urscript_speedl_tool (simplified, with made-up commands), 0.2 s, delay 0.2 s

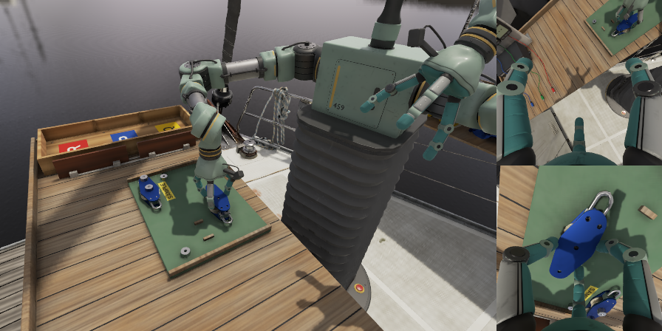R -80 552 626, 3 100 0, -86 2 -51, 56, tips 0 -43 147, 29 19 146, -27 15 145. L 279 209 440, -56 81 -19, -40 -7 91, 142, tips 0 82 147, 71 -41 147, -71 -41 147. Base. Camera 1465, 3 57 82, 100 -5 0

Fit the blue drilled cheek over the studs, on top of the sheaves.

right: speedl(in_tool([0.002, -0.002, 0.020, 0.00, 0.00, 0.00]), a=5)
right: rq_move(182)
right: set_thumb([0.000, 0.000, 0.000])
right: set_index([0.000, 0.000, 0.000])
right: set_middle([0.000, 0.000, 0.000])
left: speedl(in_tool([0.000, 0.000, 0.000, 0.00, 0.00, 0.00]), a=5)
left: rq_move(0)
left: set_thumb([0.000, 0.000, 0.000])
left: set_index([0.000, 0.000, 0.000])
left: set_middle([0.000, 0.000, 0.000])
set_base([0.000, 0.000, 0.00])
